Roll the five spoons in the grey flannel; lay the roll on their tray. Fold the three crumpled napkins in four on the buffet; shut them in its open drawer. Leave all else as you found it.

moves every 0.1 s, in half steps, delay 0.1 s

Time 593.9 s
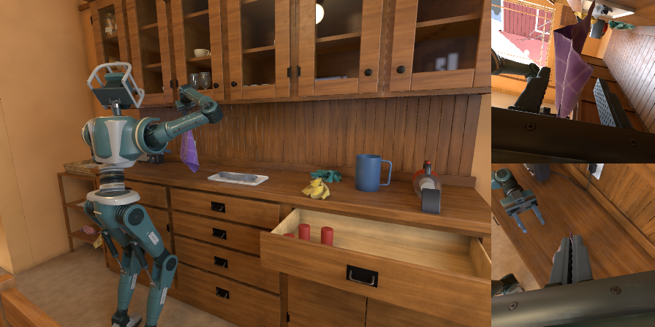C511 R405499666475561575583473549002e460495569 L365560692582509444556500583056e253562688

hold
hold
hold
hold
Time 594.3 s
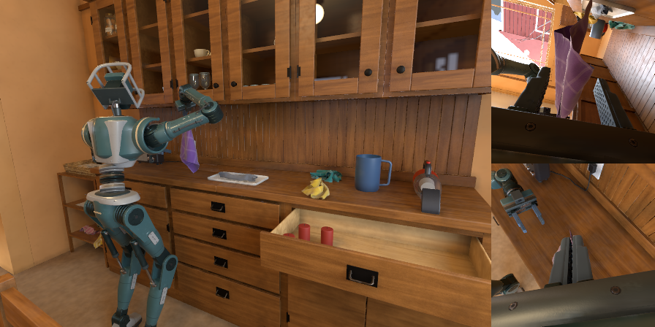C511 R405499666475561575583473549002e460495569 L365560692582509444556500583056e253562688

hold
hold
hold
hold
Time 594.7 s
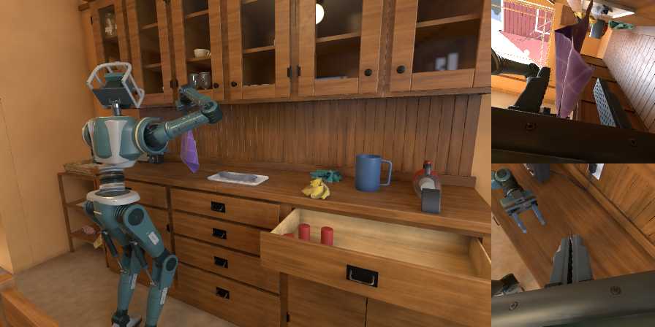C511 R405499666475561575583473549002e460495569 L365560692582509444556500583056e253562688

hold
hold
hold
hold
R500500500498504504500
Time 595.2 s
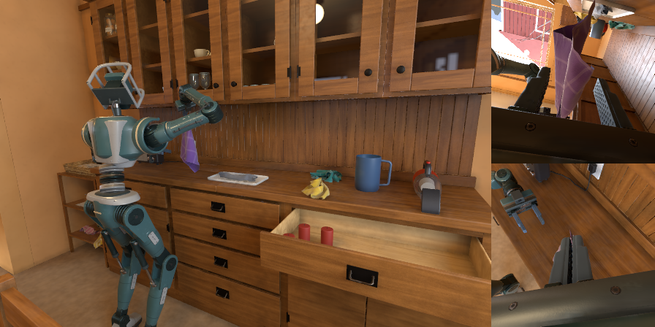C511 R405499666475561575583473549002e460495569 L365560692582509444556500583056e253562688

R500500500496510507500
R502500501495514511500
R502500501492518512500
R503500499490522515500
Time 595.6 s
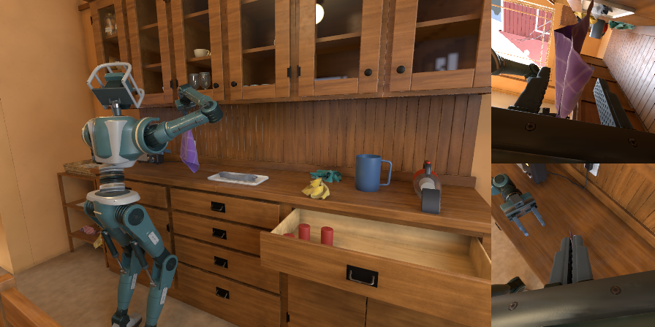C511 R406499667477562575588480544002e459495569 L365560691582509444556500583056e253562688

R503498499492524516500
R503500499492524516500
R501500498490522515500
R501500498490522515500
